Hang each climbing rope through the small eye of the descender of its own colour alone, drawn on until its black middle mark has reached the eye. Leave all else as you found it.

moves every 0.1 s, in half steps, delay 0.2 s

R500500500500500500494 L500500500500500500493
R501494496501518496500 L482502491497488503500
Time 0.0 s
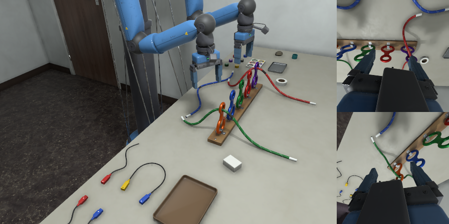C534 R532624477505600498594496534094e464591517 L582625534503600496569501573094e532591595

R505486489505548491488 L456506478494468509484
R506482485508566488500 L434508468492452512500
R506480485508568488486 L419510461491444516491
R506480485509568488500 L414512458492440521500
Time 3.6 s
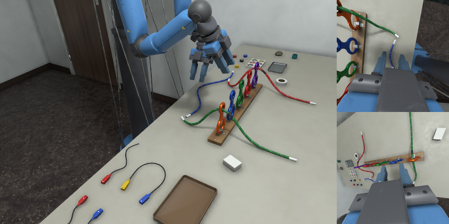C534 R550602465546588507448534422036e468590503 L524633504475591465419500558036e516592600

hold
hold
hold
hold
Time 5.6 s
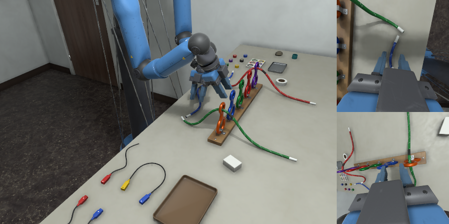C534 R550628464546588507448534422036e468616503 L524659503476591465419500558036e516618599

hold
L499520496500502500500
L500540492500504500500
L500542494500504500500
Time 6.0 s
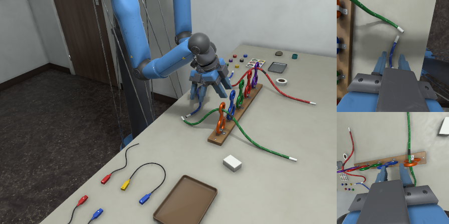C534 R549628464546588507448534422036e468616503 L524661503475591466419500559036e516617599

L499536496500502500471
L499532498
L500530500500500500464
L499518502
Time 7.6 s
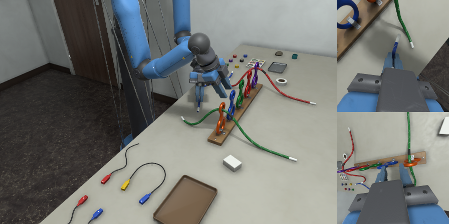C534 R549628464546588507448534422036e468616503 L528656499494586450401490495008e515617606

L513460489485448517500
L513464489485450519500
L513466491484452521500
L515466490483456518500
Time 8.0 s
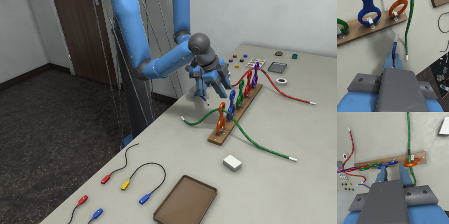C534 R549628464546588507448534422036e468616503 L531648496505580440413474459008e514617608

L518466486483458518500
L523468484480458521500
L526472480480460521500
L518482488488476513500
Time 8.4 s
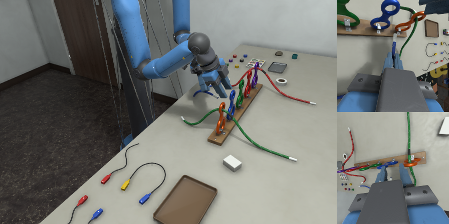C534 R549628464546588507448534422036e468616503 L535640493514572432436455438008e514617610

L505494495495492503500
hold
L499500502500500500500
hold
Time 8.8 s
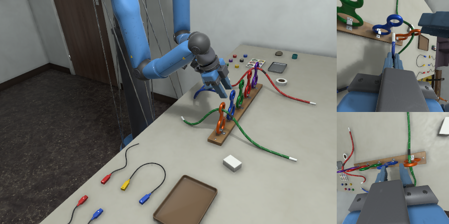C534 R549628464546588507448534422036e468616503 L537638492518569430446448434008e514617609

hold
hold
R518508509510496503500 L518500488499504498500
R539516517521490508497 L533500478497508495500
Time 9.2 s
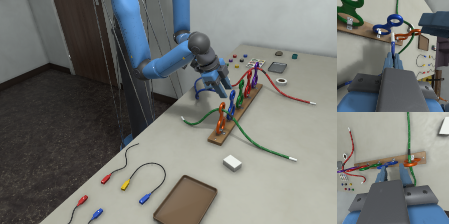C534 R549628464546588507448534422036e468616503 L537638492518569430446448434008e514617609

R547520519525488509500 L535502477
R549520519527488507500 L530502481499502498500
R545516518525488507500 L523500484
R537510516521490506500 L522500487
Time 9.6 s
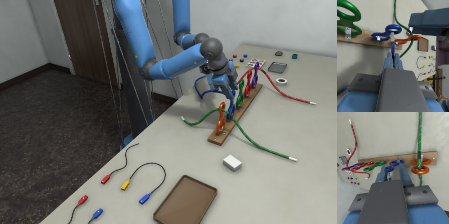C534 R559632468540588527452545425033e478613497 L544638487517568428442448437008e515617604

R520506512512494501500 L525498484
R505502504 L528498483
L530500481
L530500481
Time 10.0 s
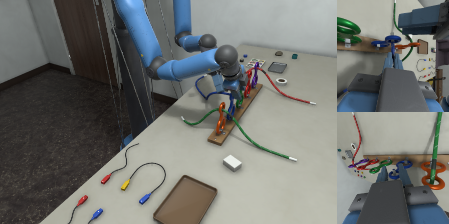C534 R564634471536585538455551427033e483611493 L550639483517568428442448437008e516617600

L520500489
hold
hold
L498498501
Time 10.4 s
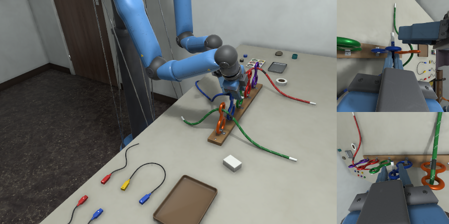C534 R564634470536585538454551427033e483611493 L554639481517568428442448437008e518617596

hold
hold
hold
hold
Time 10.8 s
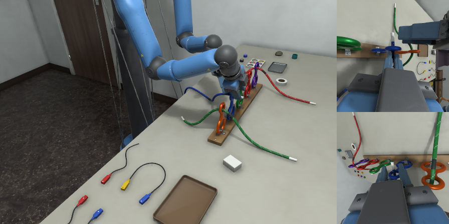C534 R564634471536585538454551427033e483611493 L554638481517568428442448437008e518617596

hold
R509510506
R515524512502498501474
R517528513502496501500
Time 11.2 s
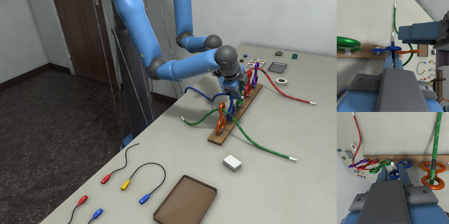C534 R565635471536585538454551427033e483611493 L554638481517568428442448437008e518617596

R516524511500496500500
R509514506
hold
hold
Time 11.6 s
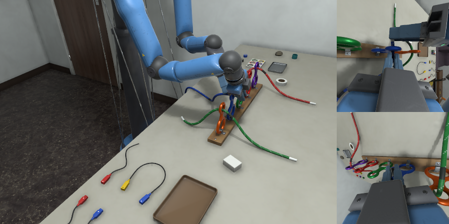C534 R568640473535585539456552427009e484611494 L554639481517568428442448437008e518617596

hold
hold
hold
hold
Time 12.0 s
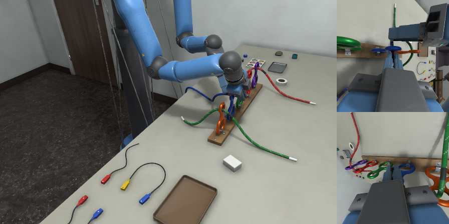C534 R568640473535585539456552427009e484611494 L554638481517568428442448437008e518617596

hold
hold
hold
hold
